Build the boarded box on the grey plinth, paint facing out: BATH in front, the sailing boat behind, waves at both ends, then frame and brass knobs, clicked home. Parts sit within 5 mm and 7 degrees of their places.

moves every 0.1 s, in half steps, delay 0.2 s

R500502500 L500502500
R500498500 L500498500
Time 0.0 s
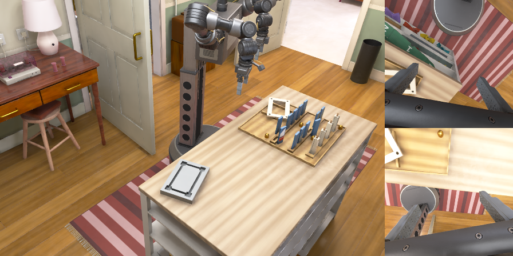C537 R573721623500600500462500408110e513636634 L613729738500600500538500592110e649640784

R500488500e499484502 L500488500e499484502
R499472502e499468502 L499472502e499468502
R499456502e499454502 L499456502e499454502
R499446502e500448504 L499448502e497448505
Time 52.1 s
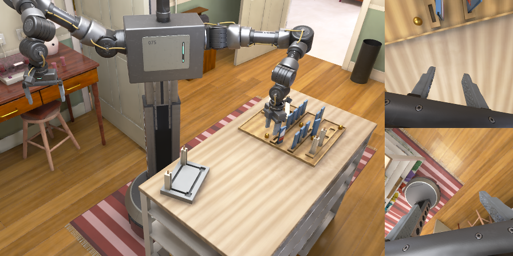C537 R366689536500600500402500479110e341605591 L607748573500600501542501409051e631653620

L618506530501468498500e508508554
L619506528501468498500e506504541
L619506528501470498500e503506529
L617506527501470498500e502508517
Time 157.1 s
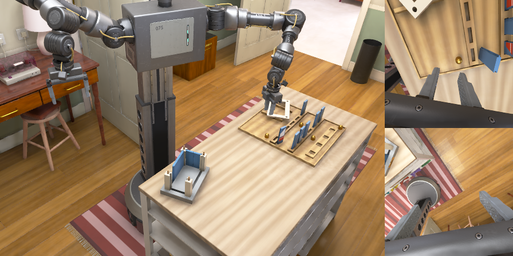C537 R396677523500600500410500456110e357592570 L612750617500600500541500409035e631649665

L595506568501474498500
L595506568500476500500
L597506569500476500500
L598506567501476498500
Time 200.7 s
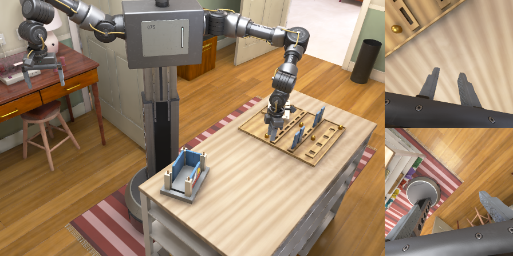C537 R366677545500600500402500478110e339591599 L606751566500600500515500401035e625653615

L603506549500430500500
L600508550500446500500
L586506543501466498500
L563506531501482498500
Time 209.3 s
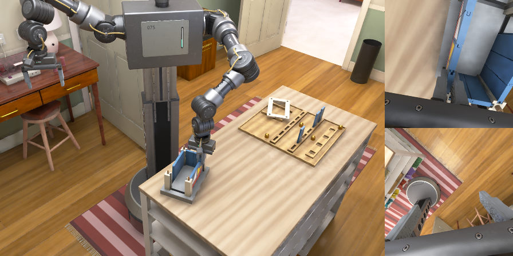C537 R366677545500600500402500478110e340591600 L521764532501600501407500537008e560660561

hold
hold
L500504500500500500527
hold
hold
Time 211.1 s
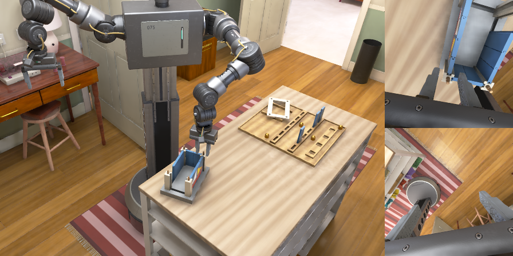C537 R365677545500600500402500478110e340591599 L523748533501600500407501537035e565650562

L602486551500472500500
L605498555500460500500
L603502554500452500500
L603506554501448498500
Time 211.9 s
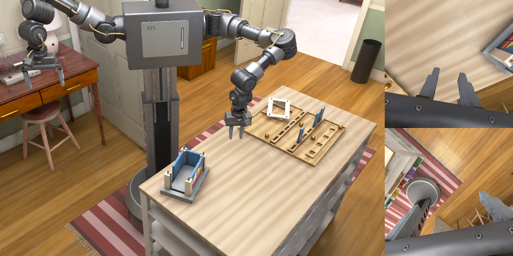C537 R365677545500600500402500478110e340592600 L562742553501600500401501487035e601643583

L603506554500444500500
L603506554500442500500
L602504551500442500500
L604506552500444500500
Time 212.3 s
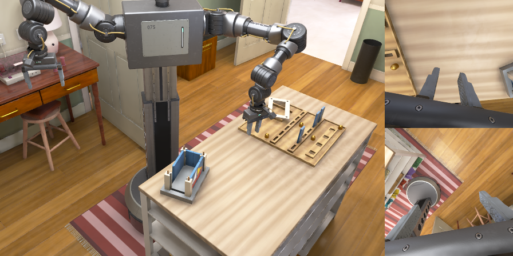C537 R366677545500600500402500478110e340591599 L583743564500600500414500449035e617644600

L605506555501444498500
L605506555501444498500
L603504554500442500500
L601506553500442500500e521500581
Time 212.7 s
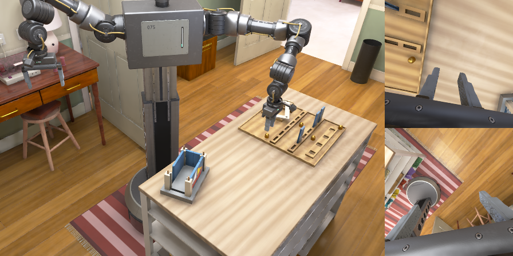C537 R366677545500600500402500478110e340591599 L604744574500600500441500419035e627646619

L603506554500442500500
L604504552500444500500
L604504552500444500500
L604506552501444498500
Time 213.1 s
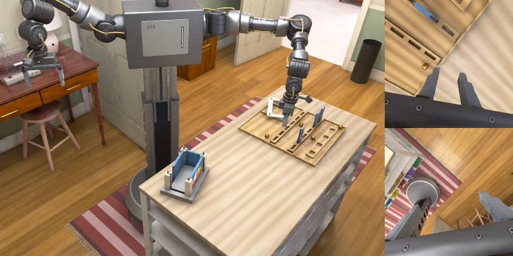C537 R366677545500600500402500478110e340591599 L625744585499600500477500403035e631647636

L604506552501442498500
L604506552499442497500
L603506554498442499500
L603506554500444500500
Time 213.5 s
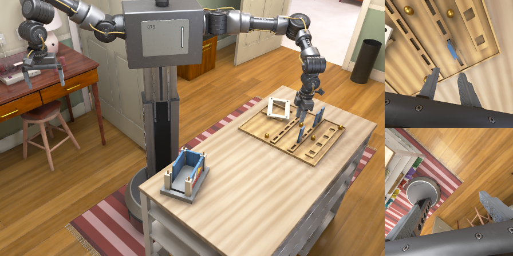C537 R366677545500600500402500478110e340591599 L645745595499600500517500401035e633649647

L604504552501446498500
L604504552501452498500
L602504551501462498500
L598506549500472500500
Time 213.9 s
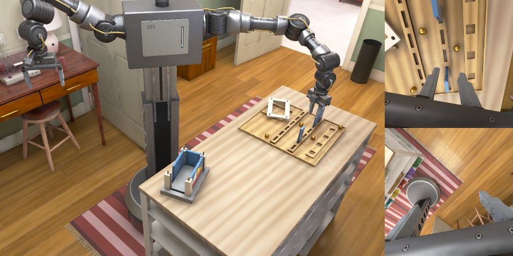C537 R366677545500600500402500478110e340591599 L666746606500600500553500415035e633650650

L584506542500482500500
L563506531501492498500
L538504518
L517502507501500498500
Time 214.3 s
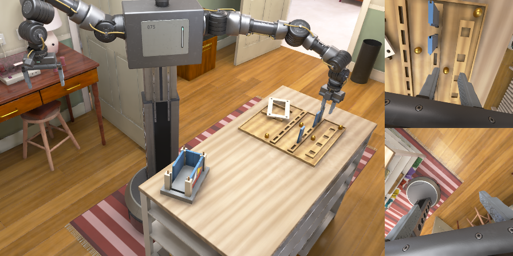C537 R366677545500600500402500478110e340591599 L684746615499600499568500426035e632654641

L504500502
hold
hold
B500500501
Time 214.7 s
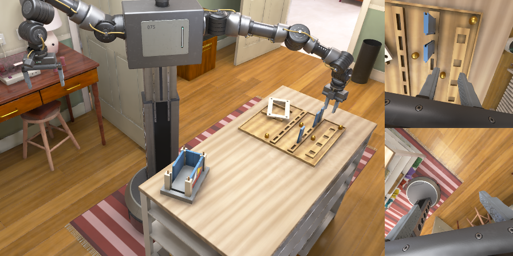C537 R366677545500600500402500478110e340591599 L688746617500600500568500427035e631657635

B500500511
B500500527
R503502499 L503504504 B500500538
L504504505 B500500537
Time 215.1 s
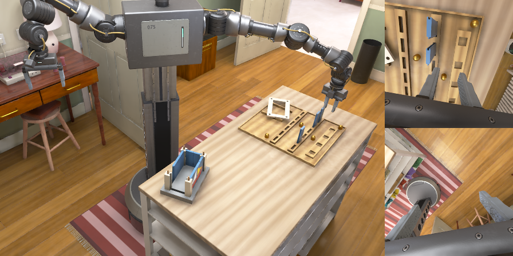C537 R367677544500600500403500477110e340591598 L688746619500600500569500427035e631657637

B500500524
hold
R494504499 L497500494
L494498495
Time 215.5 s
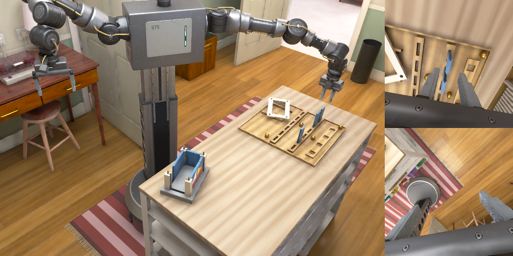C537 R380677534500600500405500467110e347591585 L692747643500600500576500435035e632657654

hold
hold
hold
hold
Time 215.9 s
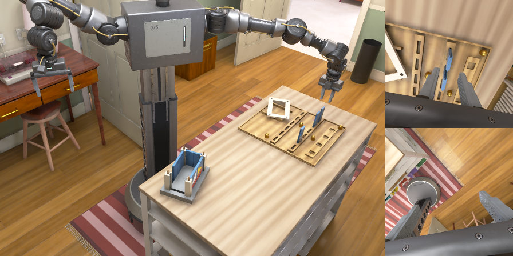C537 R378677533500600500405500468110e347591585 L690746641500600500575500434035e632657653

hold
hold
L496514500
L497532501
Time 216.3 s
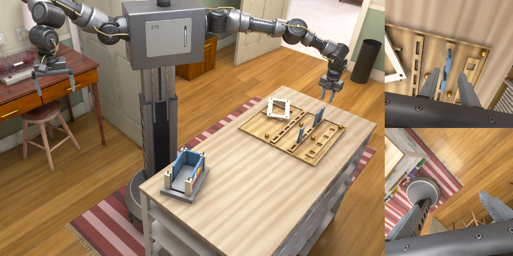C537 R379677534500600500405500468110e347591585 L691747641500600500575500434035e632657653

L499550502
L502558501
L502562501
L501558498
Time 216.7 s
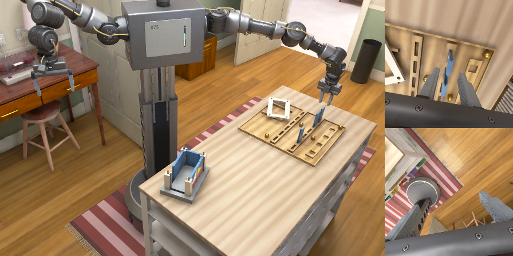C537 R378677534500600500405500468110e347591585 L690753641500600500575500434035e632660652

L498548499
L500538500
L502522501
L502510501
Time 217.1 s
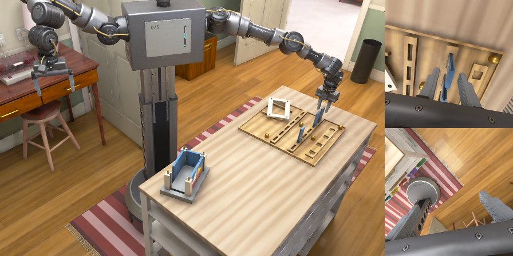C537 R379677534500600500405500468110e347591585 L690763641500600500576500434035e629670648

hold
L500502500501498498465
hold
L500500500500500500500
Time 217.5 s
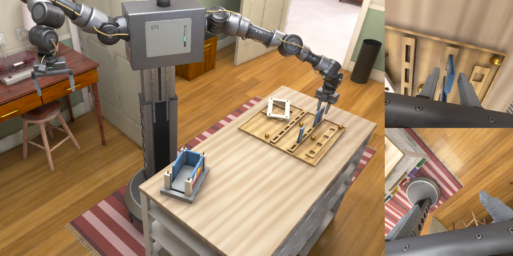C537 R379677534500600500405500468110e347591585 L690765641500600500576500434035e629673647

hold
L500502500
hold
hold
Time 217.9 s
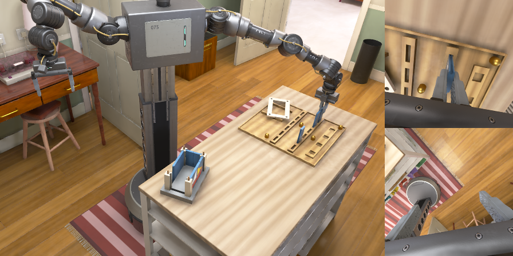C537 R379677534500600500405500468110e347591585 L690765641500600500576500435009e629672647

hold
L500484500
L500458500
L502424501
L498402499
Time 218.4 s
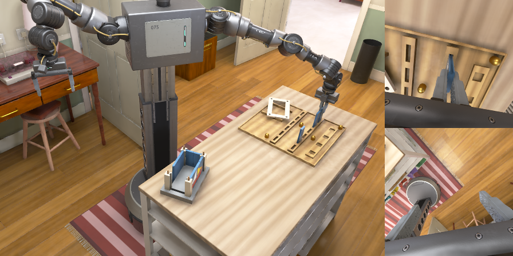C537 R379677534500600500405500468110e347591585 L690764641500600500576500435008e629671648

L494394499
L487398495
L469416482
L451436468
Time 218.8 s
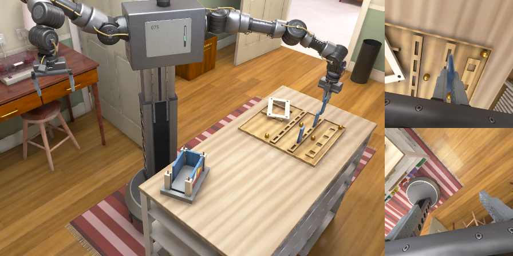C537 R379677534500600500405500468110e347591585 L690746641501600500576500435008e632657655

L440458460
L435474457500498500500
L432488453
L432494453499496502500
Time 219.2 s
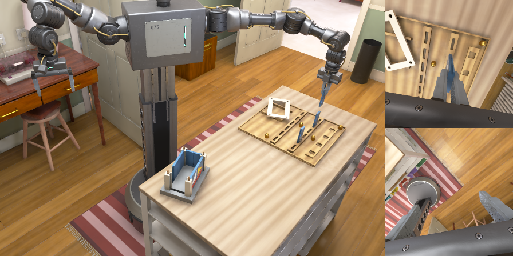C537 R379677534500600500405500468110e347591585 L682732636501600500576500435008e633648667

L432498453499496502500
L432500453499494502500
L432502453499494502500
Re502498501 L432502453499494502500e501490489
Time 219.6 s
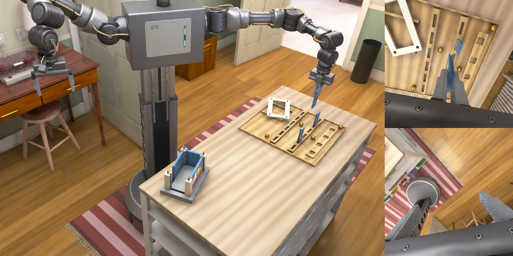C537 R379677534500600500405500468110e347591585 L669730627501600500577499436008e632648672

L431502455500494500500
L432500453500494500500
L431502455501494503500
L432502453499494502500
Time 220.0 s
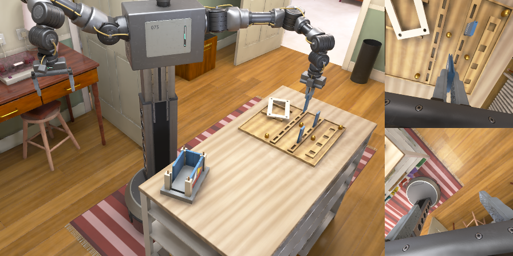C537 R379677534500600500405500468110e347591585 L655730617501600500580499440008e632646671

L432500453499494502500
L431500455500494500500
L431500455500494500500e500486457
L432502453500494500500e501480455
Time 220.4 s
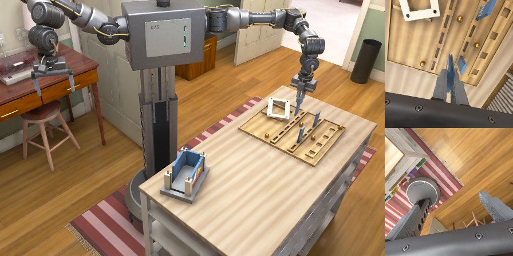C537 R379677534500600500405500468110e347591585 L641730608501600500582499443008e633646665

L434500454499494502500e498482452
L433500456501494503500e497486449
L431500455499494502500e491480439
L432502453500494500500e489478434
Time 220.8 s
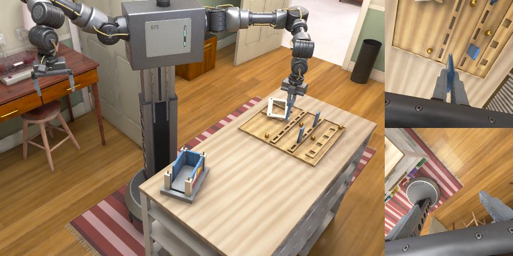C537 R378677534500600500405500468110e347591585 L628729599501600500585499447008e632643656

L432500453500494500500e488482433
L431500455e487488434
L433502456499494502500
L434502454499494502500
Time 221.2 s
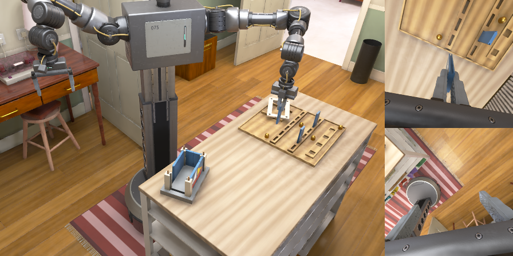C537 R379677534500600500405500468110e347591585 L614729589501600500587500451008e631639643

L432502453500494500500
L432500453500494500500
L431500455500494500500
L431500455499494502500e469490434
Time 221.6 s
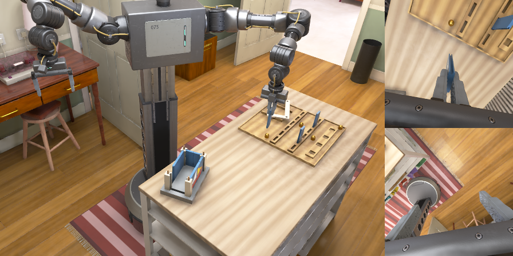C537 R379677534500600500405500468110e347591585 L600729580500600500589500454008e627638629

L431500455499494502500
L432500453500494500500
L434500454500494500500e452482428
L432502453500494500500e450474431
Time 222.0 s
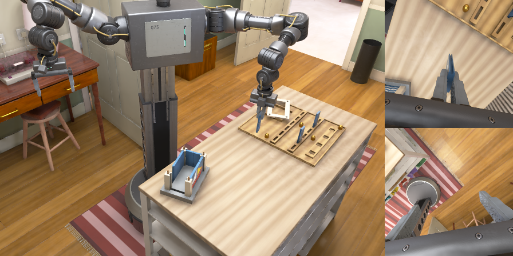C537 R378677534500600500405500468110e347591585 L586729571500600500591500458008e621637615

L432502453500494500500e448482435
L431500455500494500500e450494440
L433500456500494500500e450496445
L433500456499494502500
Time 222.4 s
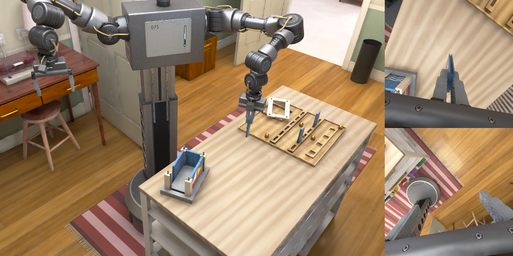C537 R379677534500600500405500468110e347591585 L573729562500600500592500462008e611634601

L433502456499494502500
L434500454498494499500
L434502454500494500500
L431500455500494500500
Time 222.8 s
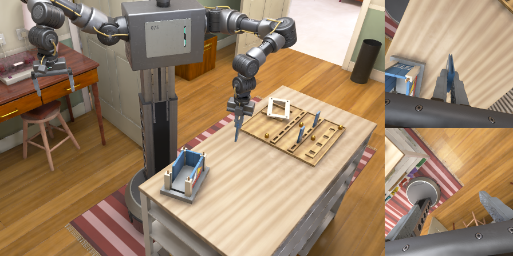C537 R379677534500600500405500468110e347591585 L559728553500600500594500466008e600635590

L431500455500494500500
L434500454498494499500e434500459
L434502454e430498461
L431502455499494502500e428498465
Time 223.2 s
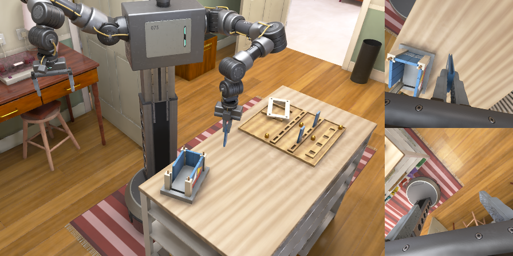C537 R378677534500600500405500468110e347591585 L545728543500600500595500470008e587636580

L431502455
L432500453500494500500
L434500454
L433500456498496499500
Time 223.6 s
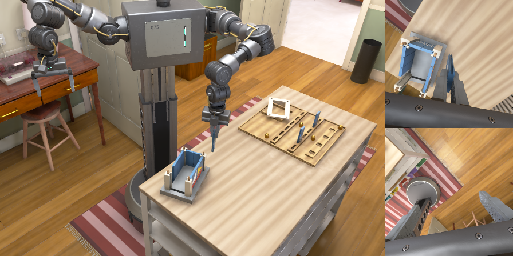C537 R379677534500600500405500468110e347591585 L532728534500600500596500474008e573636573

L433500456
L433500456
L443502461
L458502472
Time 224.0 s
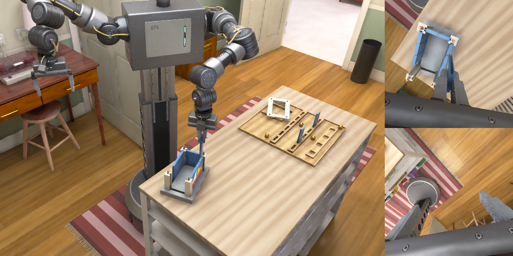C537 R378677534500600500405500468110e347591585 L518728525500600500597500476008e556638568

L479502484
hold
hold
L502502501
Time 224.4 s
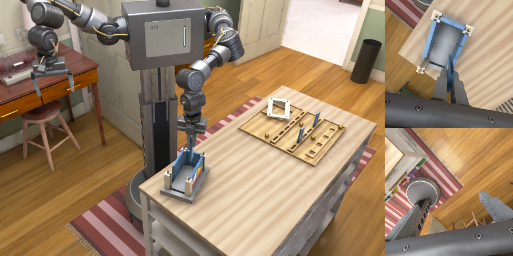C537 R378677534500600500405500468110e347591585 L509728519501600500597499476008e544640566

hold
B500500495
B500500481
L497500501 B500500463
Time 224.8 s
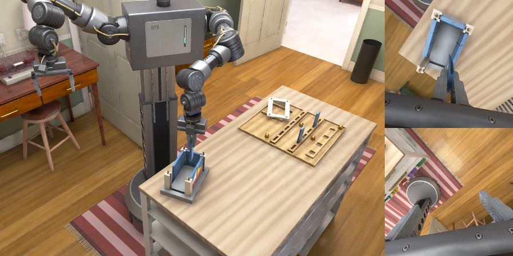C537 R379677534500600500405500468110e347591585 L509728519500600500597500476008e543640566

R495502504 L495500502 B500500453
B500500455
B500500468
hold
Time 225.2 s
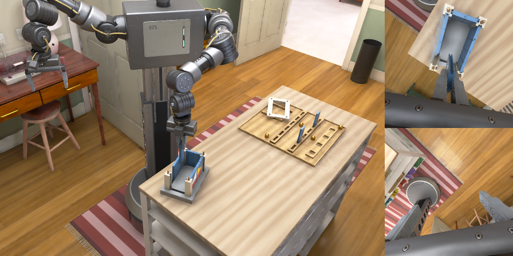C537 R368677543500600500403500477110e341591597 L496728516500600500594500467008e535640559

R509500496 L511504497
L513504498501498503500
R508500497
hold
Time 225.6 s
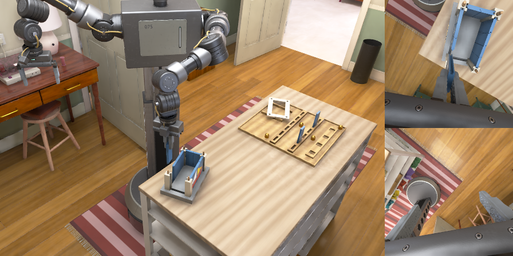C537 R360677550501600500402500483110e337591605 L487727515501600500592499462008e529640556

hold
hold
hold
hold
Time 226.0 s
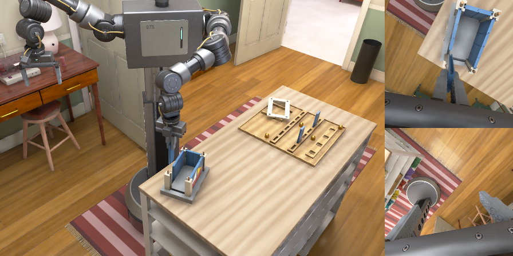C537 R361677549500600500402500482110e338591604 L488728515500600500593500463008e530640556

hold
hold
L497512501
L497524501
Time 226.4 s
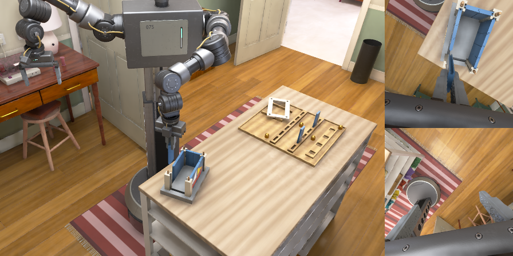C537 R361677549500600500402500482110e338591605 L488728515500600500593500463008e529640556

L498528499
L501526498
L503524499
L502524501
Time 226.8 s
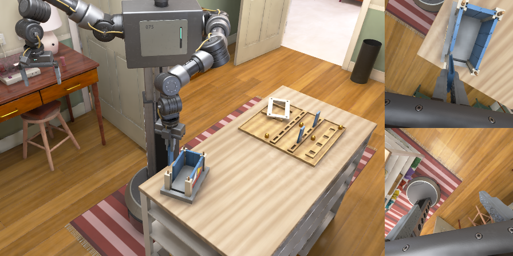C537 R361677549500600500402500482110e338591605 L488731515500600500593500463008e529642556

L502522501
L500520500500502500500
L500514500
L500506500
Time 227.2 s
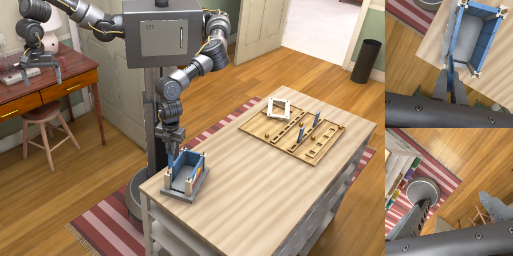C537 R361677549500600500402500482110e338591605 L488735515500600500593500463008e528645556

hold
hold
hold
L502504501
